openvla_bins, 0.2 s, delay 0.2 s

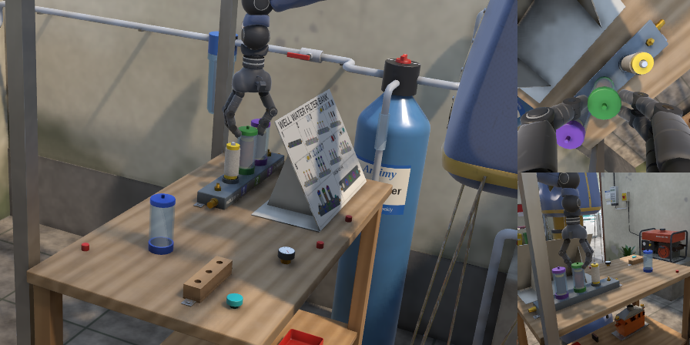R -30 -124 2138, -8 93 35, -95 4 -31, 48, tips 0 -37 176, 15 34 178, -15 35 178. Base. Camera 798, 8 -93 -35

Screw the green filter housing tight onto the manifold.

128 122 126 128 128 128 89 128 124 129 128 132 129 128 132 129 128 128 128
